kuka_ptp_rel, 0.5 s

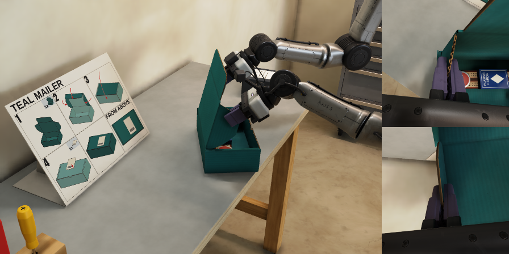R joints 10 1 -27 95 2 -50 3, 545 -28 181, 73 32 -61, -42 91 -3, 2. L joints -5 13 -20 113 -20 -60 37, 471 212 181, 78 15 -61, 16 -99 -3, 2. Torso joints 601. Base. Camera 349 1280 778, 19 -84 -50, -98 -22 1

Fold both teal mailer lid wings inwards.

R: PTP_REL {A1 -10.69, A2 -7.63, A3 6.15, A4 -2.53, A5 -18.66, A6 23.64, A7 10.34}
R: GRIP(0.0)
L: PTP_REL {A1 -7.04, A2 -10.11, A3 2.15, A4 -6.91, A5 -32.96, A6 15.65, A7 23.60}
L: GRIP(0.0)
